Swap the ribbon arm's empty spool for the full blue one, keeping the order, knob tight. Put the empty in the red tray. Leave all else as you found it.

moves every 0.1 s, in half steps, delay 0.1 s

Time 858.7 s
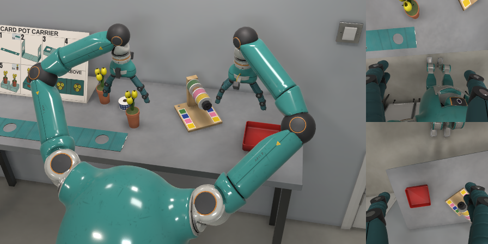C541 R541740540500600500405500532126t500425646i512574647m488574647e573717483 L445747560500600500595500468126t500575645i512426647m488426647e380724557

hold
E510504
E535514
E568527
E597539
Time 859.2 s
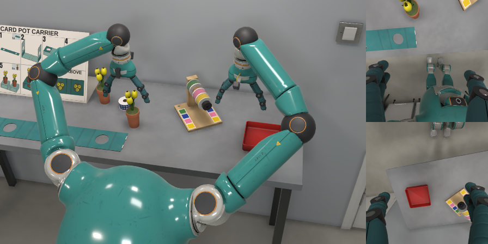C541 R541740540500600500405500532126t500425646i512574647m488574647e573717483 L445747560500600500595500468126t500575645i512426647m488426647e380724557

E613546
E611545
E591537
E557523
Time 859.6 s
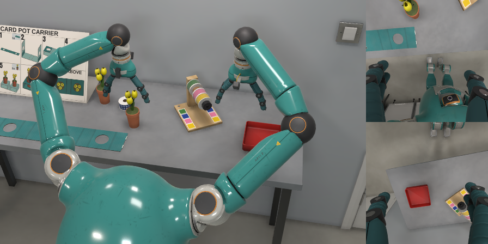C541 R541740540500600500405500532126t500425646i512574647m488574647e573717483 L445747560500600500595500468126t500575645i512426647m488426647e380724557

hold
hold
hold
hold
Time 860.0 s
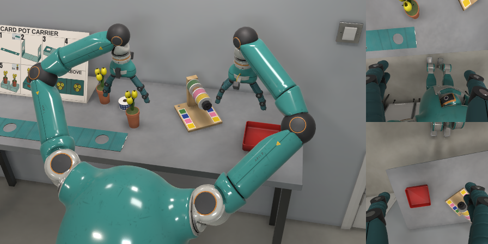C541 R541740540500600500405500532126t500425646i512574647m488574647e573717483 L445747560500600500595500468126t500575645i512426647m488426647e380724557

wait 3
B500502500
B501506500
B503511500
B504516500
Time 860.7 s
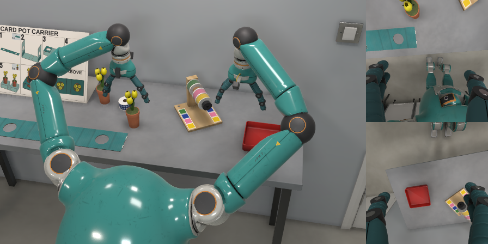C541 R540740540500600500405500532126t500425646i512574647m488574647e572717483 L445746560500600500595500468126t500575645i512426647m488426647e379724557

B504519500
B505523500
B506526500
B506529500
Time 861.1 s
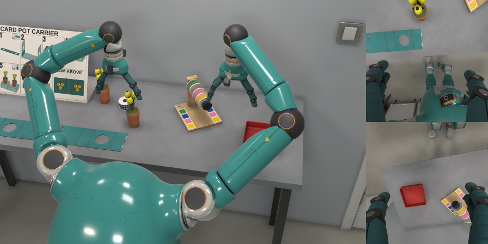C541 R533740545500600500405500532126t500425646i512574647m488574647e565717487 L438747565500600500595500468126t500575645i512426647m488426647e372724562

B507532500
B507534500
B508536500
B508537500
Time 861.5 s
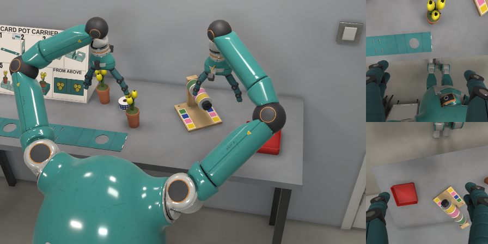C541 R523740551500600500405500532126t500425646i512574647m488574647e553717495 L427747571500600500595500468126t500575645i512426647m488426647e360724569

B508538500
B508537500
B508537500
B508536500
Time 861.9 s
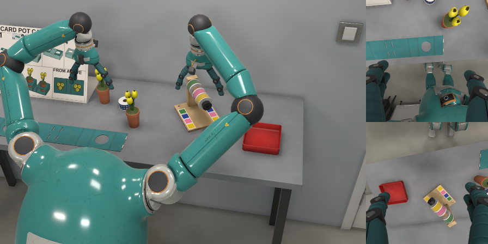C541 R506740561500600500405500532126t500425646i512574647m488574647e539717503 L411747581500600500595500468126t500575645i512426647m488426647e345724578

B507535500
B507532500
B506530500
B506527501
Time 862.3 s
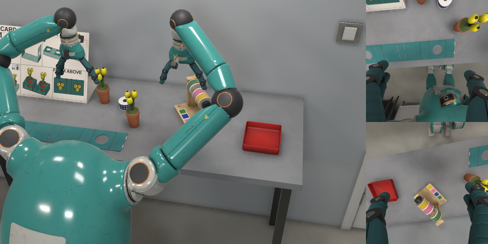C541 R493740569500600500405500532126t500425646i512574647m488574647e525717511 L397747589500600500595500468126t500575645i512426647m488426647e332724586

B505524501
B505520500
B504516499
B502512500
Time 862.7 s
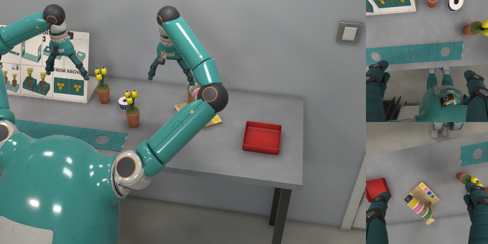C541 R483740575500600500405500532126t500425646i512574647m488574647e516717517 L388747594500600500595500468126t500575645i512426647m488426647e322724591

B501507500
hold
hold
hold
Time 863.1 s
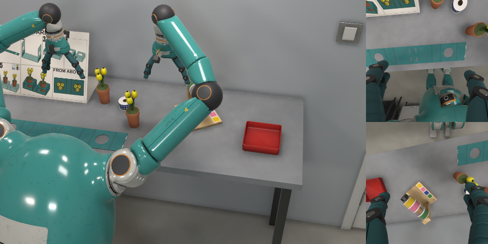C541 R480740576500600500405500532126t500425646i512574647m488574647e513717519 L385747596500600500595500468126t500575645i512426647m488426647e319724593

hold
hold
hold
hold
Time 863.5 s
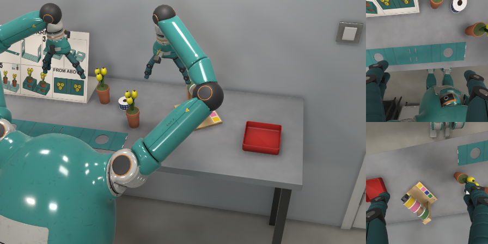C541 R480740576500600500405500532126t500425646i512574647m488574647e513717519 L385747596500600500595500468126t500575645i512426647m488426647e319724593

E499500
E486499
E461497
E428494
E396491
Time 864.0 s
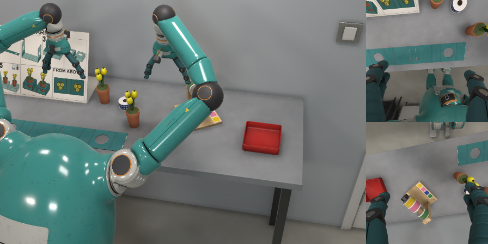C541 R480740576500600500405500532126t500425646i512574647m488574647e513717519 L385747596500600500595500468126t500575645i512426647m488426647e319724593

E372489
E358487
E356487
E366488
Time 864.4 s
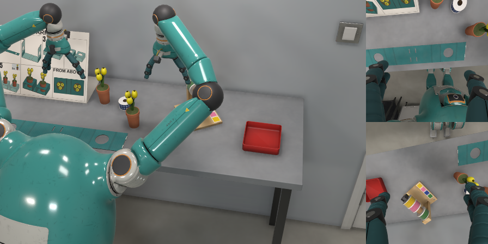C541 R481740576500600500405500532126t500425646i512574647m488574647e513717519 L385747596500600500595500468126t500575645i512426647m488426647e319724593

E388490
E419493
hold
hold
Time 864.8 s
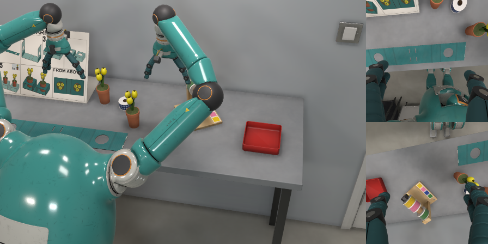C541 R481740576500600500405500532126t500425646i512574647m488574647e513717519 L385747596500600500595500468126t500575645i512426647m488426647e319724593

hold
hold
hold
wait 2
R506502499502506504500t500506500i500494500m500494500
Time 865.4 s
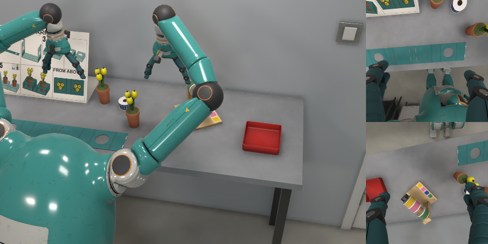C541 R481740576500600500405500532126t500425646i512574647m488574647e513717519 L385747596500600500595500468126t500575645i512426647m488426647e319724593

R513506500504512508500t500512500i500488500m500488500
R521510500504518514500t500511500i500489500m500489500
R527514499506524518500t500509499i500490499m500490499
R527514499507528519500t500507500i500489500m500489500
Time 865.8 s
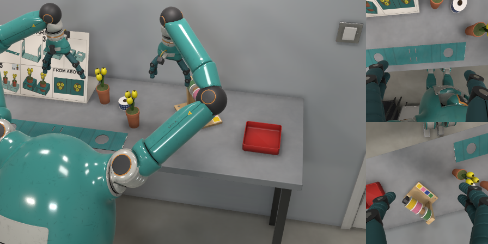C541 R484741576492600503410492542108t500436646i512562647m488562647e516718516 L385747596500600500595500468126t500575645i512426647m488426647e319724593

R527514499506528521500t500506500i500489500m500489500
R528514497506528521500t500506500i500488500m500488500
R528512497507528519500t500506500i500489500m500489500
R528512497507528519500t500507500i500490500m500490500
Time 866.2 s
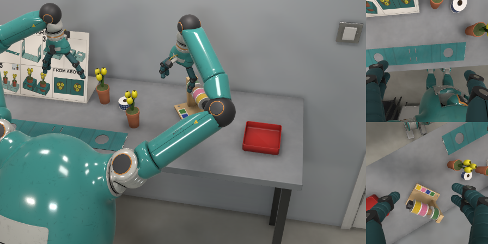C541 R489744576479597511423476559087t500444646i512549647m488549647e522724509 L385747596500600500595500468126t500575645i512426647m488426647e319724593

R528514500505528519500t500508500i500495500m500495500
R528516500506528521500t500509500i500497500m500497500
R528514497507528519500t500505500i500500499m500500499
R528514497507528519500t500505500i500492499m500492499
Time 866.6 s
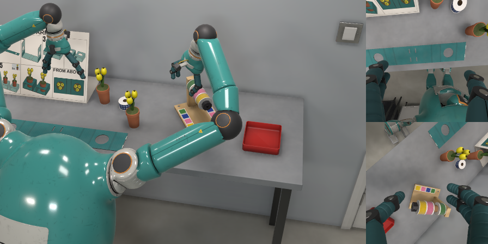C541 R494747576469593520439465571073t500452646i512542647m488542647e526729500 L385747596500600500595500468126t500575645i512426647m488426647e319724593

R528514500507528519500t500500499i500499500m500499500
R530514499507528519500t500503500
R530514499507528519500
R528514497505528519500
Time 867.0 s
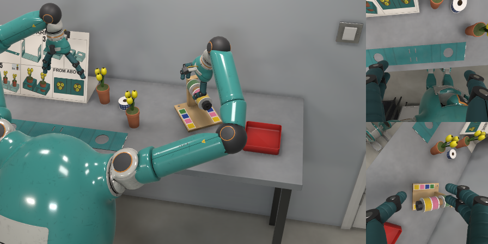C541 R501750576461586534465452580067t500456645i512540647m488540647e529733491 L385747596500600500595500468126t500575645i512426647m488426647e319724593

R527512499506526521500
R527512499507526519500
R528514497507528519500
R528514497507528519500
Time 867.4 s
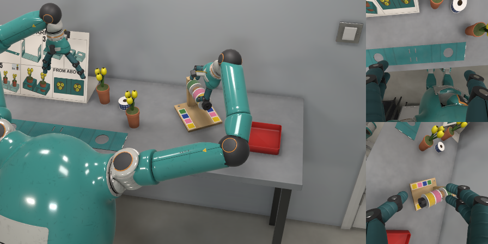C541 R507753576457578546489445583066t500458646i512541647m488541647e530737482 L385747596500600500595500468126t500575645i512426647m488426647e319724593

R527514499507528519500
R525516498506528521500
R525516498506528521500
R527516499506528518500
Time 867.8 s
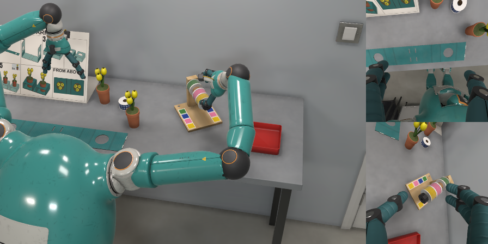C541 R513756576457568559516441579066t500458646i512541647m488541647e529740472 L385747596500600500595500468126t500575645i512426647m488426647e319724593

R527514499506528518500
R527514499507528519500e494518466
R524516499507528519500
R525514498507528519500
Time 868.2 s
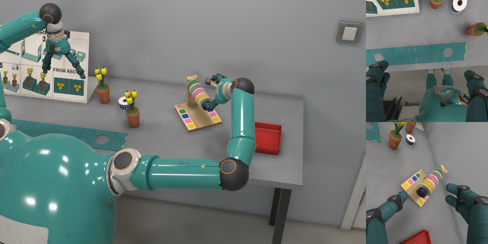C541 R518759576461560570538441572066t500458646i512541647m488541647e528743464 L385747596500600500595500468126t500575645i512426647m488426647e319724593

R528514497506528521500
R528514497506528521500
R527512499507528519500
R524514499507528519500
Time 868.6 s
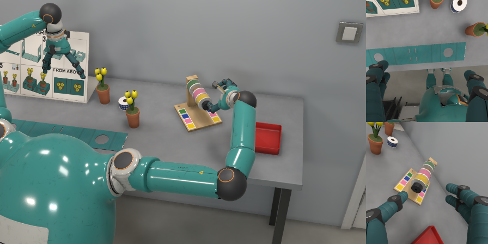C541 R525762576470550581563446556066t500458646i512541647m488541647e526745458 L385747596500600500595500468126t500575645i512426647m488426647e319724593

R524514499507528519500
R524512499506528518500
R526512501506528518500
R524514499507528519500
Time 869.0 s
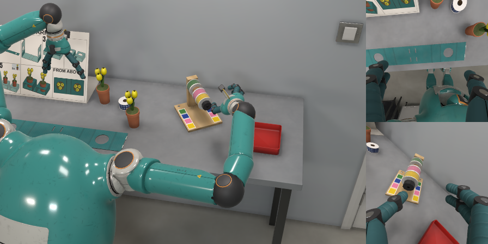C541 R531764576482542589580454539066t500458646i512541647m488541647e524746452 L385747596500600500595500468126t500575645i512426647m488426647e319724593

R524516499506528521500
R524516499506528521500
R524514499507528519500
R525514498506528518500
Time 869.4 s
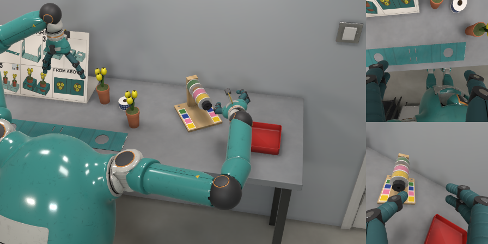C541 R537768576495536593592466518066t500458646i512541647m488541647e522745449 L385747596500600500595500468126t500575645i512426647m488426647e319724593

R523512498506526518500
R518508500504520514500
R510506501504514508500
R504504501502506504500
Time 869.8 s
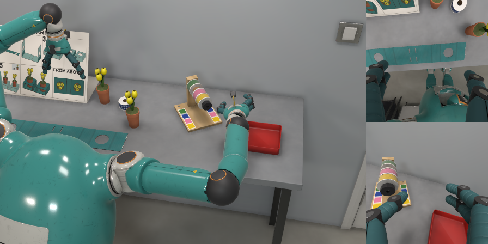C541 R541770576507532594597477500066t500458646i512541647m488541647e520739449 L385747596500600500595500468126t500575645i512426647m488426647e319724593

hold
hold
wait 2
R506502502501502498500
R513504503506506499500
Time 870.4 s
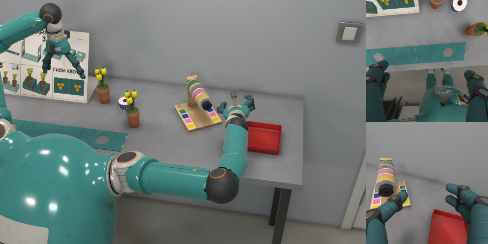C541 R542770576508532594598478499066t500458646i512541647m488541647e520738449 L385747596500600500595500468126t500575645i512426647m488426647e319724593

R520508507507508501500
R525512508510508501500
R526512509514508499500e511510512
R521512510517504498500e511506515
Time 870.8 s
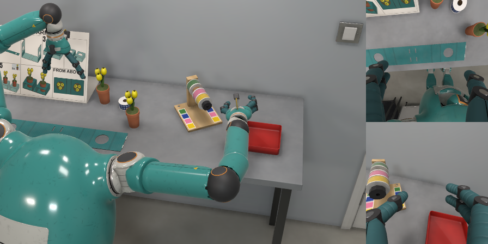C541 R546772578513527595597479493066t500458646i512541647m488541647e521739451 L385747596500600500595500468126t500575645i512426647m488426647e319724593

R509514511520498501500
R498516512522492502500e512506520
R482518509522486505500
R468524504519480508500
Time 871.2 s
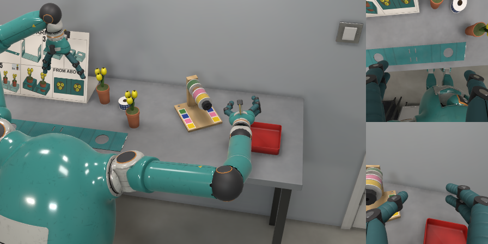C541 R549774580514515598597480490066t500458646i512541647m488541647e523740455 L385747596500600500595500468126t500575645i512426647m488426647e319724593

R454526498515472510500
R444532492510468513500e511510517
R439536488506466515500
R440534484503466513500
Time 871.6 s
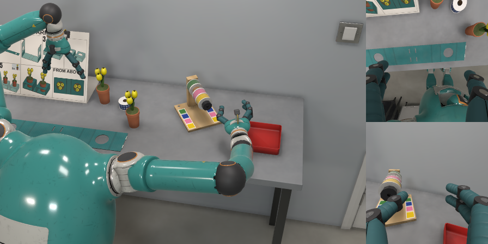C541 R538780580493502600599488508066t500458646i512541647m488541647e526741459 L385747596500600500595500468126t500575645i512426647m488426647e319723593

R446536481498468512500e507508514
R454528480497472510500
R466520485498480509500
R482512490498490506500
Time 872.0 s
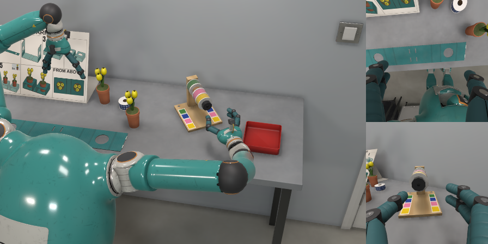C541 R527786576472500596596496528066t500458646i512541647m488541647e527743462 L385747596500600500595500468126t500575645i512426647m488426647e319724593

hold
R498500499500498500500
hold
hold
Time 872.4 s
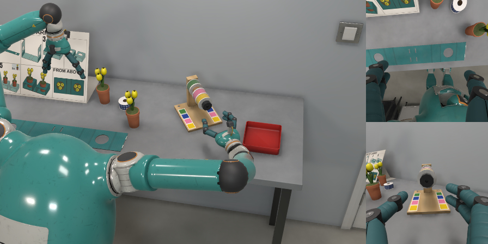C541 R523788574465500594594500535066t500458646i512541647m488541647e528743463 L385747596500600500595500468126t500575645i512426647m488426647e319723593

R499500504498500506500t500504500i500496500m500496500
R498500509495500512500i500497500m500497500
R497498513493500518500t500515498i500488499m500488499
R493498518491500524500t500505499i500496500m500496500
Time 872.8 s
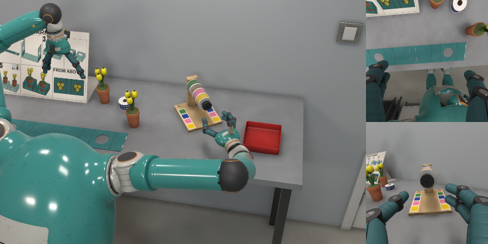C541 R523788575465500594593505535061t500460646i512538647m488538647e528743463 L385747596500600500595500468126t500575645i512426647m488426647e319723593

R492498519488500527500t500499500i500501500m500501500
R490498521490502528500
R490498521490502528500i500503500m500503500
R490500521490500528500
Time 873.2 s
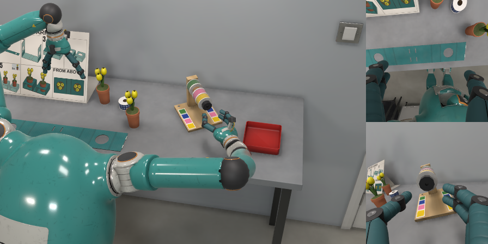C541 R522788579465500594591523534053t500465645i512535647m488535647e529743466 L385747596500600500595500468126t500575645i512426647m488426647e319723593

R492500522490500528500
R492500525490500528500
R491500526490500528500
R489500525489500525500
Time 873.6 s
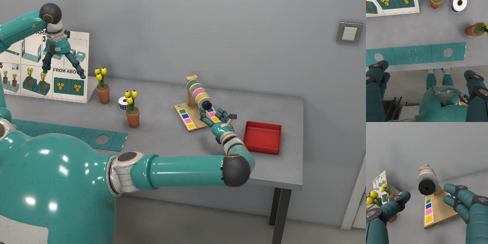C541 R519788584465500594583546531057t500462646i512537646m488537646e530744469 L385747596500600500595500468126t500575645i512426647m488426647e319723593

R489500525494500516500
R490498528496500507500
R492498522
R494500513
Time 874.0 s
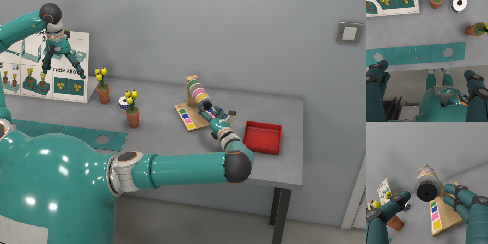C541 R517788590465500594576559528057t500462646i512537646m488537646e531745474 L385747596500600500595500468126t500575645i512426647m488426647e319723593

R498500506
hold
R500500500
hold
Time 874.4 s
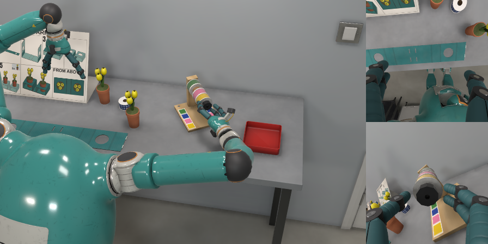C541 R516788592465501594576559528057t500462646i512537646m488537646e532746475 L385747596500600500595500468126t500575645i512426647m488426647e319723593

Rt500504500i500496500m500496500
Rt500505500i500495500m500495500
Rt500505500i500495500m500495500
Rt500505500i500495500m500495500
Rt500505500i500495500m500495500
Rt500505500i500495500m500495500
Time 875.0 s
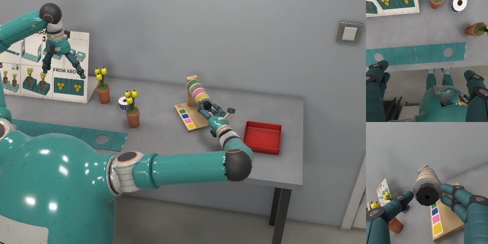C541 R516788592465501594576559528045t500468646i512531647m488531647e532746475 L385747596500600500595500468126t500575645i512426647m488426647e319723593

Rt500505500i500495500m500495500
Rt500505500i500495500m500495500
Rt500505500i500495500m500495500
Rt500505500i500495500m500495500
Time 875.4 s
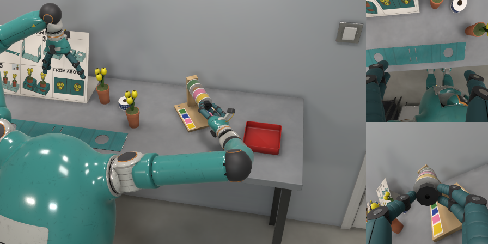C541 R516788592465501594576559528035t500474646i512526647m488526647e532746475 L385747596500600500595500468126t500575645i512426647m488426647e319723593

Rt500500499i500495500m500495500
Rt500499500i500499500m500495500
Rt500507498i500496499m500497499
Rt500519494i500489496m500490496
Rt500528488i500481493m500483493
Rt500529487i500479492m500480492
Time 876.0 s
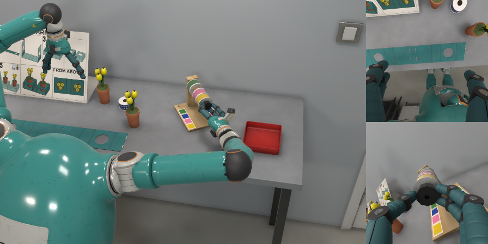C541 R516788592465501594576559528029t500475646i512522647m488521647e532746475 L385747596500600500595500468126t500575645i512426647m488426647e319723593

Ri500478492
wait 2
R503500500501500498500
R503500500504500495500
R503500500502500494500
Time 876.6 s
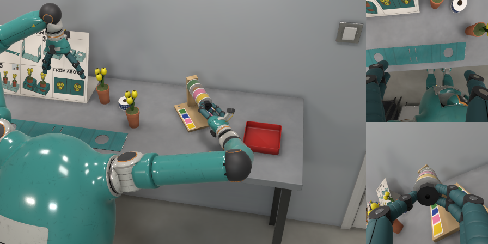C541 R516788592465501594576558528026t500478645i512522646m488520646e532746475 L385747596500600500595500468126t500575645i512426647m488426647e319723593

R503500500502500494500
hold
hold
R503500500501500496500
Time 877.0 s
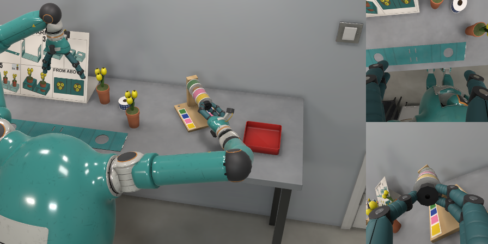C541 R516788592465500594578555529026t500477645i512522646m488520646e532746475 L385747596500600500595500468126t500575645i512426647m488426647e319723593

R503500500504500493500
R503500500503500490500
R503500500502500491500
R503500500502500494500
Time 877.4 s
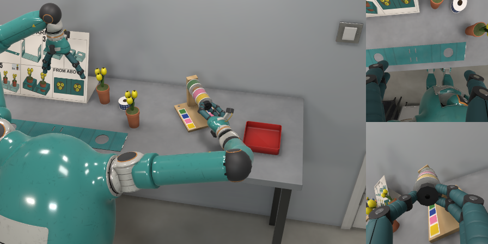C541 R516788592465501594580552530026t500477645i512522646m488520646e532746475 L385747596500600500595500468126t500575645i512426647m488426647e319723593

hold
hold
R503500500508500478500
R503500500516500456500
